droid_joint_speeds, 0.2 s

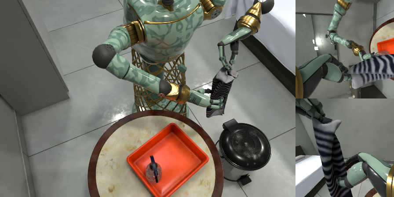R joints 128 35 37 117 -64 17 64, 409 11 878, -14 87 -47, 98 18 4, 28, tips 13 21 104, 18 60 105, 4 63 105. L joints 170 16 20 101 44 -43 -134, 408 23 1027, 65 -30 -70, 29 95 -13, 0, tips 12 -33 105, 17 -42 105, 4 -39 106. Torso joints 526. Camera 768 -386 1607, -52 20 -83, 42 91 -4

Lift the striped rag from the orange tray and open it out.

[0.00, -0.03, -0.02, 0.01, 0.05, 0.04, -0.04, 0.55, 0.006, 0.000, -0.003, 0.000, 0.000, 0.000, 0.000, 0.000, 0.000, 0.00, 0.00, 0.00, 0.00, 0.00, 0.00, 0.00, 1.00, 0.000, 0.000, 0.000, 0.000, 0.000, 0.000, 0.000, 0.000, 0.000, 0.000]
